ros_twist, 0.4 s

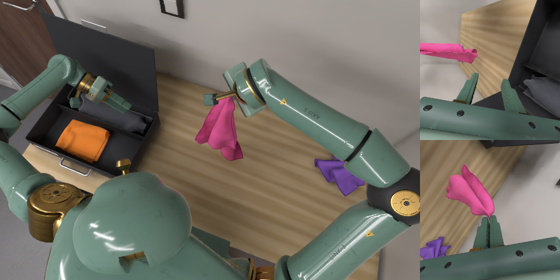R 483 -27 1234, 42 26 -87, 51 72 46, 3. L 436 328 1021, -1 -82 -57, 0 57 -82, 44. Base. Camera 76 -100 1838, 39 13 -91, 36 -93 2

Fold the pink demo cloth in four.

right_twist: {linear: {x: -0.073, y: 0.137, z: 0.066}, angular: {x: 0.29, y: 0.05, z: -0.21}}
right_gripper: {position: 0.005}
left_twist: {linear: {x: 0.000, y: 0.000, z: 0.000}, angular: {x: 0.00, y: 0.00, z: 0.00}}
left_gripper: {position: 0.044}
cmd_vel: {linear: {x: 0.000, y: 0.000}, angular: {z: 0.000}}
